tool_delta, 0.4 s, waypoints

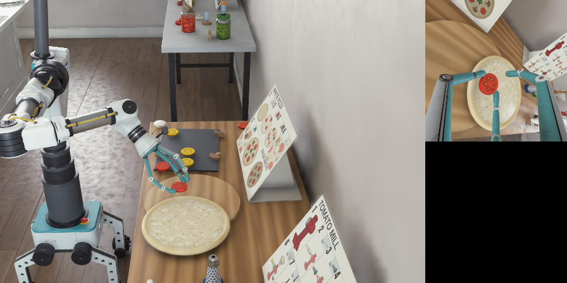R -102 957 1371, 67 64 -37, -14 -38 -91, 56, tips 0 -35 199, 28 16 199, -31 18 199. Base. Camera 1066, 0 50 86, 100 0 0

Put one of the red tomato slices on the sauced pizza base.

R461657560482489518496t500502500i500499500m502498500 B500500500
